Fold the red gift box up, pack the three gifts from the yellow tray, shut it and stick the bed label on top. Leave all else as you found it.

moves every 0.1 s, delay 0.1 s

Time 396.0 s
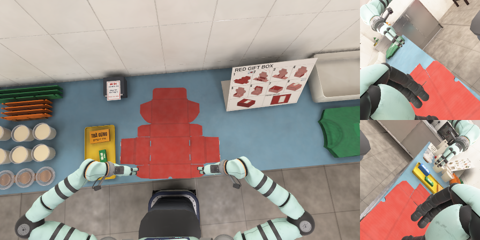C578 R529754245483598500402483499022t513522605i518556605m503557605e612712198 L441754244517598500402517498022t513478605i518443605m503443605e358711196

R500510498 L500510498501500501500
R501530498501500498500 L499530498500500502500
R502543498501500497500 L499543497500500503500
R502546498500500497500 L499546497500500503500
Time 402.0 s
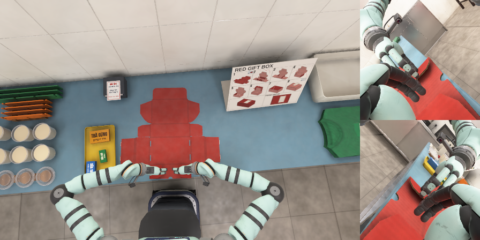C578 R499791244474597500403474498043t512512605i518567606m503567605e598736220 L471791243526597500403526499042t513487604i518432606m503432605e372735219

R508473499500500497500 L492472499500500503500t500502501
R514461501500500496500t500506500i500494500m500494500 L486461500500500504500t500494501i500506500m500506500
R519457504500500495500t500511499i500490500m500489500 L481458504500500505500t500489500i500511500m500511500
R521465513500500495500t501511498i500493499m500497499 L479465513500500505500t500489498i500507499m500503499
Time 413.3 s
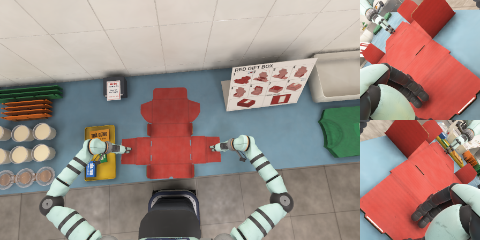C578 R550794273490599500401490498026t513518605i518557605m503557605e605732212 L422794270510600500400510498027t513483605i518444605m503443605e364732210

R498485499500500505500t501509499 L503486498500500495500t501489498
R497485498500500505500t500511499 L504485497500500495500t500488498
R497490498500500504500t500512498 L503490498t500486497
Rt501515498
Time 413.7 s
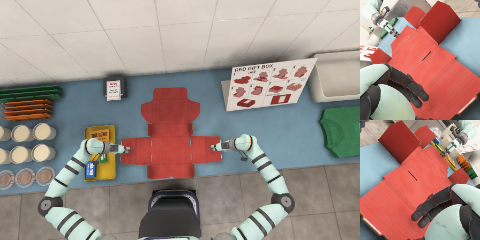C578 R549790273484599500401484498029t513515605i518557605m503557605e606731211 L422790270516599500401516498027t513483605i518444605m503443605e363731208

R498498499t501516497 Lt501485497
Rt501517496 Lt501484496
Rt501518496
Rt501518496 L503498499501501499500t501483496
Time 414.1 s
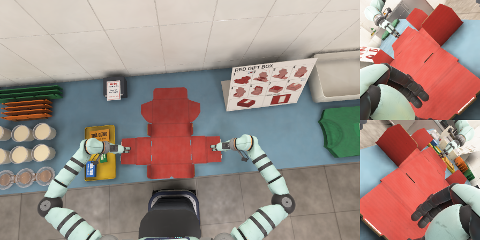C578 R549789273483599500401483498028t512516606i518557605m503557605e606731211 L422789270516599500401516498026t513482605i518444605m503443605e363731208

R497497499t501519495 L503497499t501482496
R494492499t502520495 L505491499500500498500t501482495
R491485498500499503500t502520495 L509485499500500497500t501481495
R488482498500499506500t502521494 L511482499500501495500t501480495e502495503
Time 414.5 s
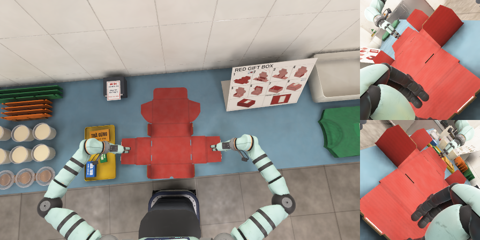C578 R549788273483599500401483498027t512517605i518557605m503557605e606731211 L422788270517599501401517498026t513482605i518444605m503443605e363731208

R487482499499500508500t502523494 L513482499500501493500t501479494
R485484499499500510500t502524493 L516483500500500490500t502478494
R482486499500499512500t503524493e498504503 L517485500500500488500
R480490499499499512500 L519489500500501488500t502479494
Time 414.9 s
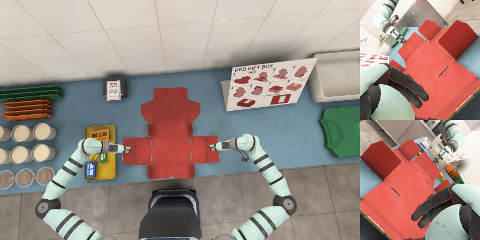C578 R545779273474597500403474499025t512519605i518557605m503557605e607729210 L427779270525597502403525498024t512480604i518444605m503443605e363728208

R479494499499500511500 L521494500499501489500
R480494499500500510500t501499501 L521494500500500490500t502499500
R481493498500500508500t499486505 L520493498501500492500t500513505
R481496497t498483505 L519496497t499516505
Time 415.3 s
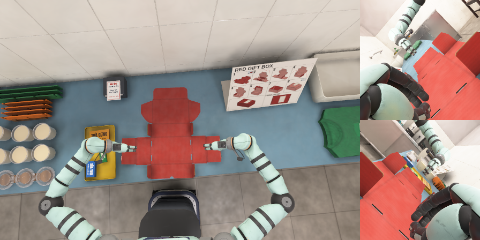C578 R535776273460591499409460498004t514540599i518557605m503557605e606732212 L436776271540592501408540498005t514461599i518443605m503443605e364732209

R481496497t499487504 L518497498500500498500t499513504
R486486499 L514487500
R494478499t500495501i500502500m500502500 L506478500500500500500t500505501i500499500m500499500
R515486499501500497500t500495500i500504500m500504500 L485486498500500504500t500506500i500496500m500496500
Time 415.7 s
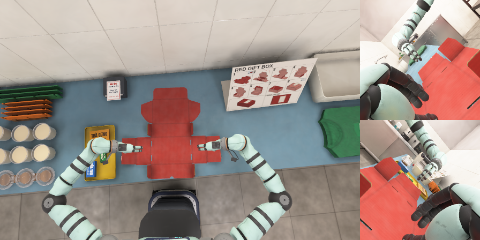C578 R528773272457590499410457498021t513523604i518557605m503557605e604732214 L444773271544590501410544498020t513476605i518443605m503443605e365733211

R535500499501500493500 L465499497500500507500
R542507499500500491500t500497500 L458507497500500509500
R541509500500500491500 L459510498500500509500t500501500
R525506500 L475506499
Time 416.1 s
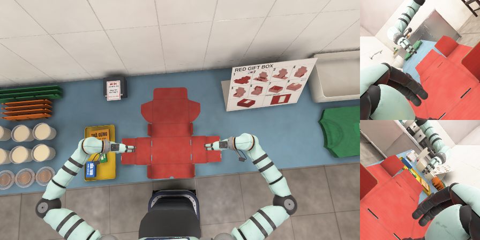C578 R540771272465593500407465498029t513519604i518560605m503560605e607728210 L431771270535594501406535498030t513482605i518440605m503440605e362728207

R508502500 L492501500499500502500
hold
hold
R500498498
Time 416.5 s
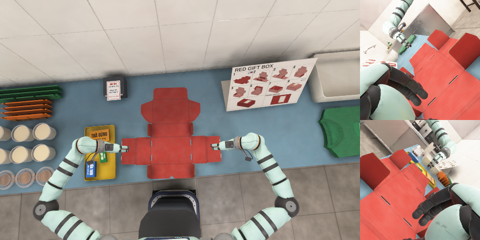C578 R547773273469595500405469498030t513518605i518560605m503561605e608727209 L425773271531595500405531498030t513482605i518440605m503439606e362727206

hold
L500498498
L500498498
hold
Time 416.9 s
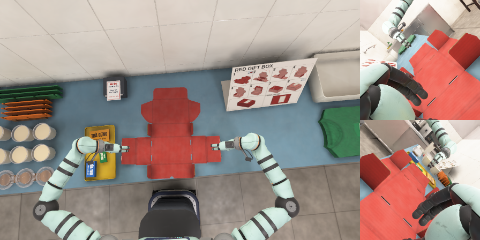C578 R547773273469595500405469498030t513518605i518560605m503561605e608727209 L425773270531595500405531498030t513482605i518440605m503439606e361727206

hold
R512510500500500505500 L489511499501500494500
R522522500499500510500 L480523498501500489500
R518527500500500508500 L483529499500500492500
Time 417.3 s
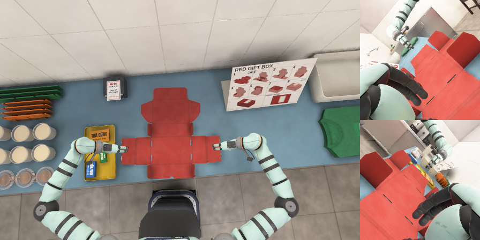C578 R550777273464593499407464498030t513518605i518561605m503561605e608728208 L421777270536593501407536498030t513482605i518440605m503439606e361728205

R509527500 L491529499
R497521499 L503523499
R487513498 L513513499
R483501498500500499500 L517499499
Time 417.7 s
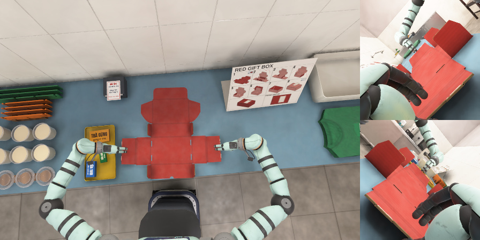C578 R552787273459591499409459498030t513518605i518561605m503561605e608736209 L420788270541591500409541498030t513482605i518440605m503439606e361736205

R483490498500500498500t500504500i500497500m500497500 L518488499500500502500t500496500i500503500m500503500
R481487498500500492500t500506500i500495500m500495500 L520485499500500508500t500494500i500505500m500506500
R480491498500500487500t500501500m500495500 L520490499500500513500t500499500i500506500
R484502499501500491500i500495500m500495500 L516502499500500510500i500506500m500506500
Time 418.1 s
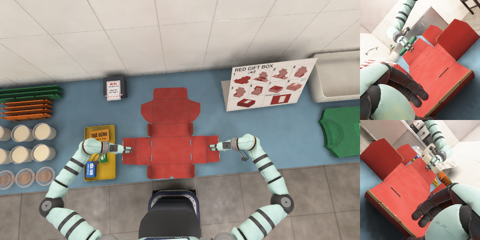C578 R544785273467594499406467498024t513521605i518557605m503557605e607734210 L428785270533594500406533498024t513479605i518443606m503443606e363734207

R490511499501500497500i500495500m500495500 L511511499i500506500m500506500
R495509499i500495500m500495500 L506509500i500506500m500506500
R498502499i500495500m500495500 Li500506500m500506500
Ri500495500m500495500 Li500506500m500506500
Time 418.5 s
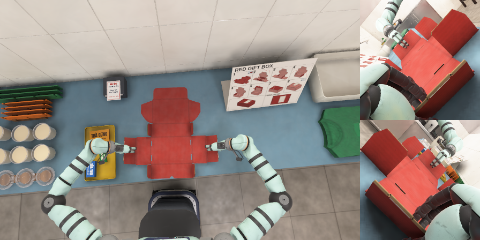C578 R540788273472596499404472498020t512519605i518552605m503551605e605734213 L432788271527596500404527498019t513481605i518450606m503450606e365734210

R500499498500500499500i500495500m500495500 L501498498i500506500m500506500
R498499499500500495500i500495500m500494500 L503498499500500505500t500497500i500505500
R494498499500500490500i500494500m500494500 L506499499500500510500t500492499i500504498m500501499
R491498499500500487500t500504499i500498499m500499499 L509498499500500513500t501485496i499507496m500502497
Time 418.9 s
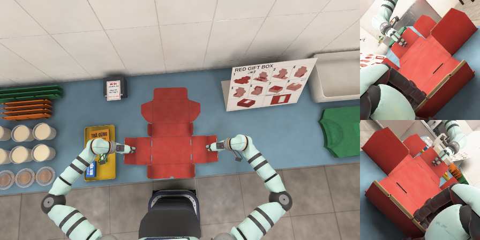C578 R540789273478597499403478498014t512519605i518546606m503545606e605733213 L433788270522598500402522498012t513481605i518456606m503456606e365733211

R488498499501500485500t501511498i500496497m500499498 L511498499500500515500t502480493i499509494m500504496
R488498499501500481500t502518496i499493496m500498498 L512498499500500519500t502483494i499507496
R488498499500500479500t502521494i499491495m500496497 L512498499500500521500t501484495i500508497m500504499
R489496499500500480500t502518494 L511497500500500520500t501486496
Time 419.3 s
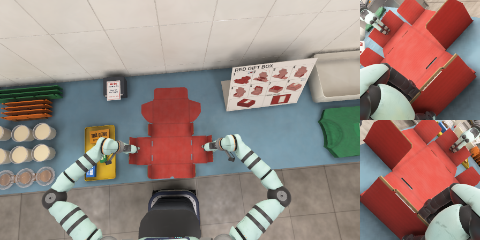C578 R536789273503600500400503498002t513526604i517539603m503542604e601727218 L436788270497600500400497498000t513472603i517461603m503459602e369727216

R489493498501500484500t501516494i500493497m501496498 L511493500500500517500t502485495i499509496m501503500
R487486498501500490500t501515495i500492497m501497500 L513486499500499510500t501483494m501503499
R484479498500499495500i499491496 L516479499500500505500i496508496e514485511
R482476498500500496500m500497499 L517475499500500504500
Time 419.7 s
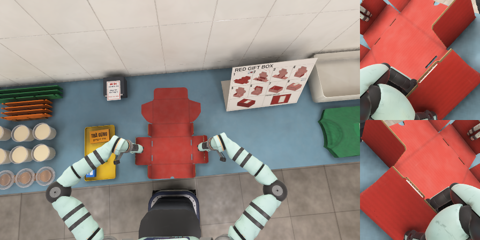C578 R532785273523597501403523498000t513528603i520539603m504540603e595721224 L441785271477597500403477498000t514473603i521462603m504461603e376720223

R481475498500500496500 L518475499500500505500
R480477498500500494500t501516494e481483512 L520477499500500506500
R479480498500500492500m500497498 L521480499499500507500
R478485498500499492500 L521485500499500508500t501485495i497510495m500504498
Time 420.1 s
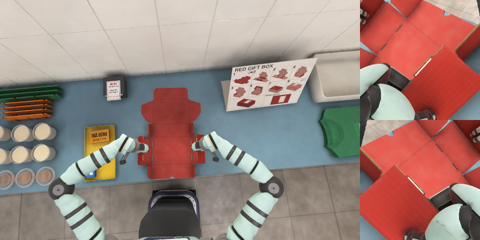C578 R524775272532595501405532499000t514528603i520539603m504540603e589714228 L448775271468595500405468498000t514471603i519461604m504460604e383713227

R478490498500499493500 L522490500500500507500
R478494498500500495500 L522494500500500505500
R479497498500500496500 L521497499500500505500
R480499498500500496500t502515495i496490495 L520499499500500505500
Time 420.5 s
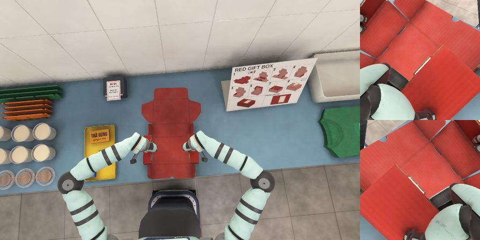C578 R515771272541591501409541498000t514528603i521539603m504540603e579710234 L458771271459591499409459498000t513471603i517460604m504460604e393709233

R482500498500500496500 L518500499500500504500
R489501499 L511501499
R499500500t502512496i499492496 L501501499t502489496i499508496
R512498500500500504500t501504499i501497499m500499500 L487499499500500495500t501496499i500503499m500501499
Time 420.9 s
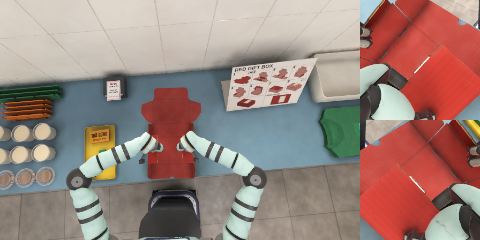C578 R509771272546589501411546498000t513528603i516539603m504540603e571709237 L464771271454589499411454498000t513471603i517461604m504460604e402708236

R523496500500500508500t500499500i502500500m500501500 L476496498500500491500t500501500i500499500m500499500
R528492500500500512500t500499500i502501500m500502500 L472492498501500488500t500501500m500498500
R524487500500500515500t500498500i501502500m500502500 L474487495502500485500t500502500i501498500m500498500
R502477498500500517500t500498500i500503500m500503500 L484476480506501483500t500502500i501497500m500497500
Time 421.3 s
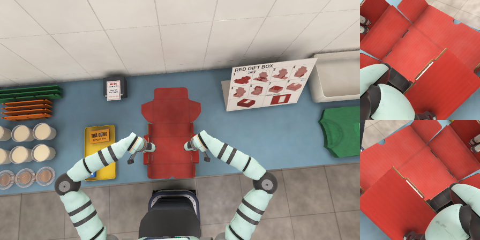C578 R518769272533594501406533498002t513526603i518541604m504542604e582711232 L454769271467594500406467497002t513473604i516459604m504458604e390709232

R478473497501500517500t500494500i500508500m500508500 L495471464512502483500t500506500i501492500m500492500
R458488497502500514500t500488500i500517501m500515501 L504486454516502487500t500508501i500486501m500487501
R448511497503500511500t500481500i500522501m500517501 L509507452517501491500i500487501m500488501
R452531499503500508500t500476499i500523501m500519501 L510527460515501494500t500505501
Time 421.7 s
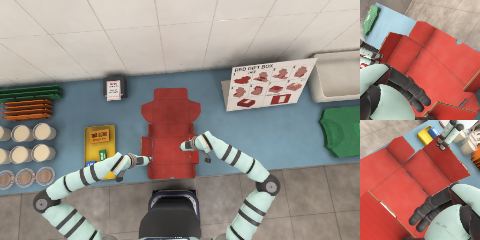C578 R505763272511599503401511498022t513517604i518552604m504552604e585713231 L454762255488597521401489496019t512480604i517449605m504449604e372709217

R461544499503499507500t500473498i500521501m500521501 L510538471511502496500
R469553498503499506500t501472494i499519500m500522500 L507525483506502498500t500501500i500498500m499498500e497513501
R476554498503500505500t502478493i499515500m499518500 L503507493t500498499e500502501
R487534497t502487494 Lt500496499
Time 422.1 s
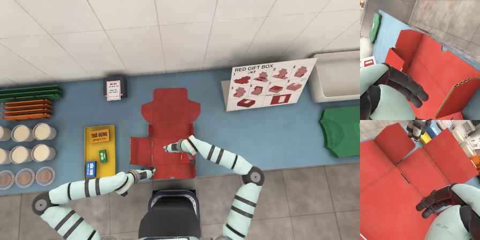C578 R488783272502600507400502498081t514484601i518579606m504578605e576726237 L457774246494594535400495496028t512483605i517443605m504443605e368715214

R496512497t501495497 Lt500496500
Rt498509505
Rt497515507
Rt498516507
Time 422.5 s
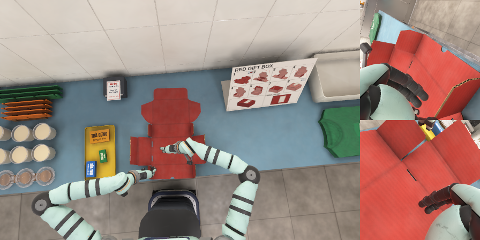C578 R486789271500600508400500498081t514480599i518585605m503585605e573732238 L457774245494594535400495496024t513479604i517443605m503442605e368714214

hold
hold
R501498499 L501499499
hold
R501498499
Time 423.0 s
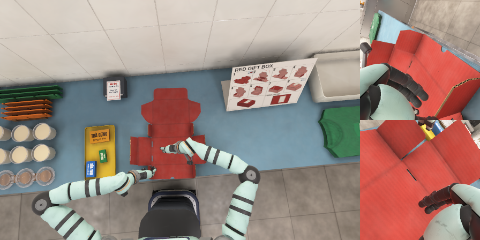C578 R486789271500600508400500498079t513493604i518585605m503585605e574732238 L457774246494594534400494496024t513479604i517442605m503442605e368715214

hold
hold
R501507498 L502509498500499499500
R502514497 L503518497t500497500i500502500m500502500
R502515498 L502518498500500500500t500498500i500501500m500500501e501522504
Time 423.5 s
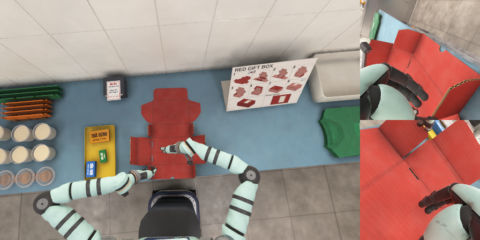C578 R486791271500600509400500498079t513493604i517585605m503585605e574733238 L458777245494594534400495496024t513479604i517443605m503442605e368716214

R501513499 L501514498t501494499i500503500m500501500e500522502
R500507498 L500507498t500496500i500504500m500504500e501513501
Rm500501501 L500502499t500496500i500504500m500505500
Ri501500500 Lt500497500i500505500m500505500
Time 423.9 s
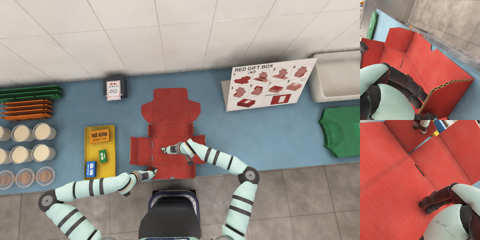C578 R487795271499600509400499498079t512493604i517585605m502585604e574735237 L458782245494594534400495496016t513474604i517446605m503445605e368723215

Lt500496500i500505500m500505500
Rm501501501 Li500505500m500505500
Lt500496500i500505500m500505500
Rm502502502 Lt500496500i500505500m500505500
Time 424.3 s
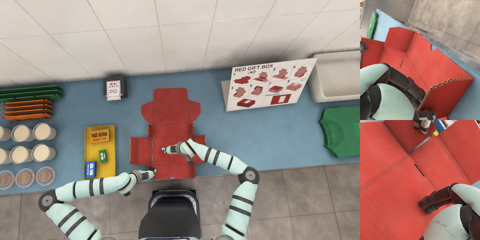C578 R487795271498600509400499498080t512493604i517585605m503585604e574736237 L458783245494594534400495496006t513470604i517452605m503451605e368724215

Lt500496500i500505500m500505500
Rt501502501 Lt500496500i500505500m500505500
Lt500497499i500503499m500500499
Lt500492497i500504498m500501499
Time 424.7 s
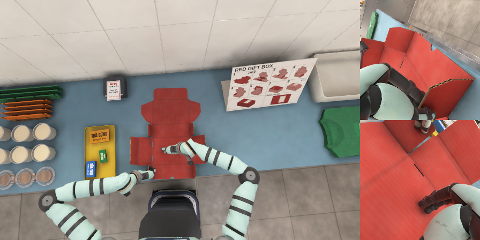C578 R487795271498600509400498498079t513493604i518585605m503585605e574736237 L458783245494594534400495496000t513469605i517456606m503456606e368724215

L500499501498500500500t501488495i500506497m501501498
L502498508488499502500t501489496
Rm502503501 L504497515478499503500i499508497m500504498
Rt501501500 L505498521470499502500m500504499
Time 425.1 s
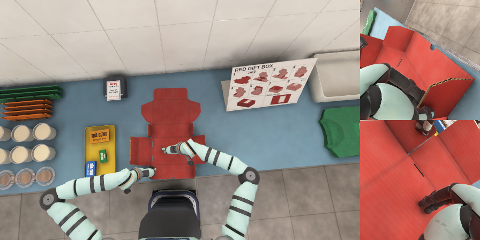C578 R487795271498600509400498498079t513494604i518585605m503585605e574736237 L458782247492597522400492496000t514467604i518455605m504455605e370723217

L504500525465499500500
L503503526464500499500
R499505499499499498500m502502500 L503506525466500498500
L503508522475500498500
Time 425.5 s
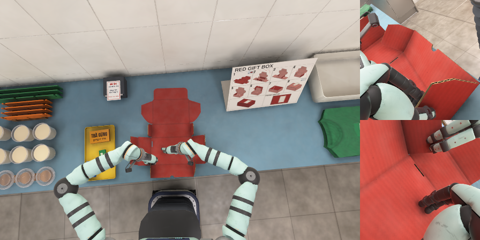C578 R487795271498600510400498498079t513493604i518585605m503585606e574736237 L460782255491595471400491500000t514467604i517456605m504455605e381725227

L502510519487500499500
L500512516495500500500
Rm502503501 L499514514
L498515511t498490496m500505497
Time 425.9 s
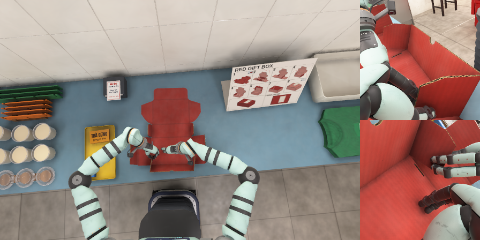C578 R487795271498600510400499498079t513493604i518585605m504585605e574736237 L461786262493588453400493502000t514467604i517456605m504455606e392731234

Rt500502501i499500500 L498514509t499492497i500505498m500504498
L498509505t500497499i500502499m500501499
Lt501500500i500499500m500499500
Rt499501500 Lt500501500i500498500m500498500
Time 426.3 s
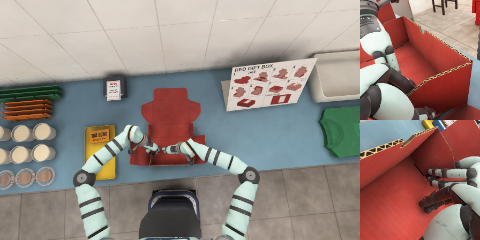C578 R487795271498600509400498498079t513494605i517585605m504585605e574736237 L461791265493588453400493502000t514468604i517456605m503454606e395734235

Lt500501500i500498500m500498500
Rm501503500 Lt500502500i500497500m500497500
L500499499t499508500i500490500m500492500
Lt499510500i500488500m500490499
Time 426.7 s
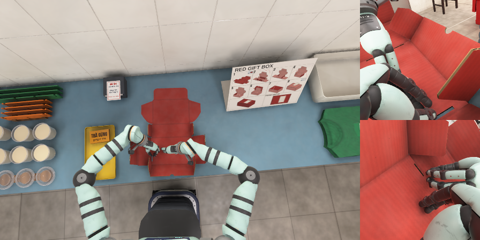C578 R487795271498600509400498498079t513493604i517585605m504585605e574736237 L461791265492588453400492502005t514470604i517453605m503451606e395734235

Ri501499500
R500505498m501503501 Lt499504500m500496500
hold
hold
hold
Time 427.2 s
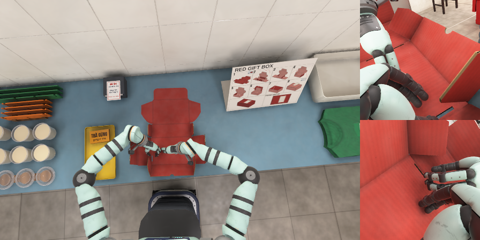C578 R487795271498600509400498498079t513493604i518585605m504585605e574735237 L461791265492588453400492502024t513479604i517442605m503442605e395734235

hold
Rt499502501 L499498502
L497493514504499500500
L495489527509499500500
L494487534510500499500
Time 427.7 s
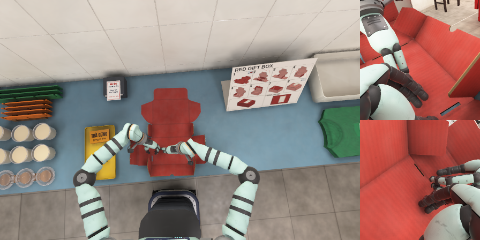C578 R487795271498600509400498498079t513494605i518585605m503585605e574736237 L460789270493590457400492501023t513479604i517442605m503443605e395733236

Rt500501500 L495487535510500499500
L495490535511499499500
L495491534511499500500
Ri499500500 L496492534511500500500
